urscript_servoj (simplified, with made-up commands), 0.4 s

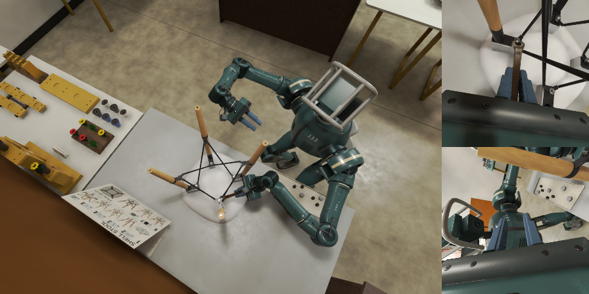R joints 111 39 -79 85 -12 86 -3, 357 -52 1102, -53 75 -39, 63 4 -78, 28. L joints 91 46 -79 118 -120 79 66, 520 136 858, 64 -14 -76, -15 -99 5, 12. Torso joints 182. Base. Camera 626 372 2003, -10 -39 -91, -93 36 -6
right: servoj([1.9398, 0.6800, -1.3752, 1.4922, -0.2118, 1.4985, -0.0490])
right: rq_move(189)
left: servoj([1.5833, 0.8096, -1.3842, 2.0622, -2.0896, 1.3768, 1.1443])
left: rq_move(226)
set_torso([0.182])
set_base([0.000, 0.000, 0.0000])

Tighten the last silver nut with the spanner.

right: servoj([1.9399, 0.6788, -1.3753, 1.4907, -0.2118, 1.4988, -0.0487])
left: servoj([1.5768, 0.8180, -1.3897, 2.0457, -2.0935, 1.3505, 1.0890])
left: rq_move(254)
set_base([0.000, 0.000, -0.0002])
